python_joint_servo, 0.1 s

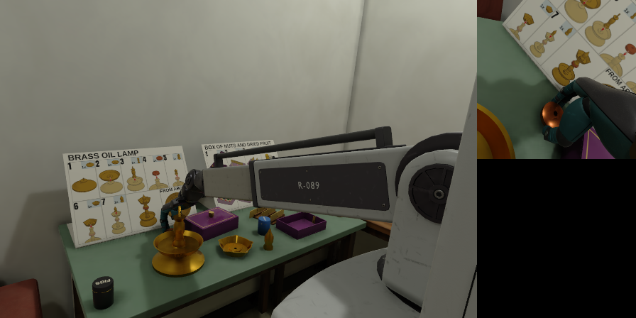R joints -4 74 216 18 -40 -29, 812 106 17, 0 0 -100, 92 39 0, 45, tips 15 15 122, 24 74 123, 6 75 123, -8 30 75, -17 31 66. Torso joints 694. Base. Camera -84 381 493, 84 -49 -22, -49 -87 6
arm.servo_j([-0.071, 1.285, 0.216, 0.313, -0.690, -0.505])
arm.gripper.move(0.045)
arm.move_thumb(0.015, 0.015, 0.122)
arm.move_index(0.024, 0.074, 0.123)
arm.move_middle(0.006, 0.075, 0.123)
arm.move_ring(-0.008, 0.030, 0.075)
arm.move_little(-0.017, 0.031, 0.066)
torso.move(0.694)
base.move(0.000, 0.000, 0.000)

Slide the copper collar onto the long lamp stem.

arm.gripper.move(0.030)
arm.move_thumb(0.016, 0.029, 0.120)
arm.move_index(0.023, 0.065, 0.122)
arm.move_middle(0.006, 0.069, 0.122)
arm.move_ring(-0.009, 0.030, 0.071)
arm.move_little(-0.016, 0.030, 0.062)
